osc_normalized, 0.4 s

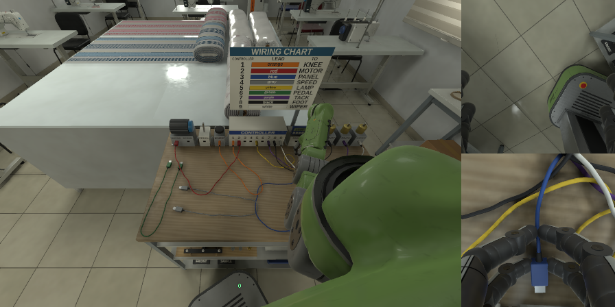R 410 -640 23, -7 3 -100, 43 90 0, 0, tips 18 -8 148, 18 7 148, -18 14 146, -18 -13 146. L 299 498 26, 0 0 -100, 38 -93 0, 126, tips 18 74 147, 18 -74 147, -18 -74 147, -18 74 147. Base. Head -30 50. Camera 100 -40 719, 56 -32 -76, -50 -87 0

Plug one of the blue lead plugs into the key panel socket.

[0.063, 0.031, 0.115, -0.012, -0.019, -0.065, 1.00, 0.000, 0.000, 0.000, 0.000, 0.000, 0.000, 0.000, 0.000, 0.000, 0.000, 0.000, 0.000, 0.000, 0.000, 0.000, 0.000, 0.000, 0.000, -1.00, 0.000, 0.000, 0.000, 0.000, 0.000, 0.000, 0.000, 0.000, 0.000, 0.000, 0.000, 0.000, 0.000, 0.000, 0.000, 0.000, 0.000]
